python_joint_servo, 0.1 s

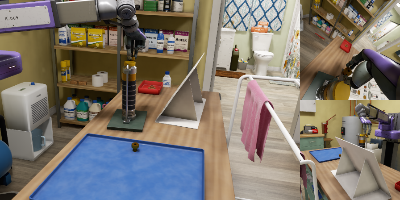R joints -15 98 117 34 -84 -68, 620 266 285, 0 0 -100, 11 99 0, 26, tips 15 26 122, 24 67 123, 6 68 123, -9 31 78, -18 32 70. Torso joints 705. Base. Camera 908 -838 503, -17 92 -34, 98 19 5
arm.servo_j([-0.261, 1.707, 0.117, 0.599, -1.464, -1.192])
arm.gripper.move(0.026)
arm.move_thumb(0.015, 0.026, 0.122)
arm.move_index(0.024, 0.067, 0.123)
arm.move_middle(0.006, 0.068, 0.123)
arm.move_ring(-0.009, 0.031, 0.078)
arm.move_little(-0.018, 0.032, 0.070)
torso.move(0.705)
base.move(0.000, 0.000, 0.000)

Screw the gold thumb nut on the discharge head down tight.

arm.gripper.move(0.016)
arm.move_thumb(0.015, 0.031, 0.122)
arm.move_index(0.024, 0.061, 0.122)
arm.move_middle(0.006, 0.062, 0.123)
